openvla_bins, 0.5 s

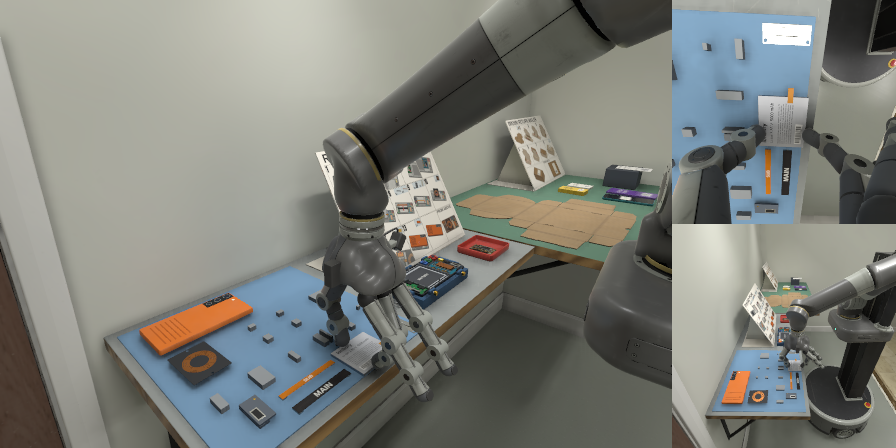R 36 178 567, 1 94 33, 72 22 -66, 48, tips 0 -37 176, 30 125 157, 0 35 178, -30 125 156. Base. Camera 1183, -1 -94 -33

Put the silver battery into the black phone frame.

128 128 128 128 128 128 44 128 135 128 128 128 128 128 122 128 128 128 128 128 128 128
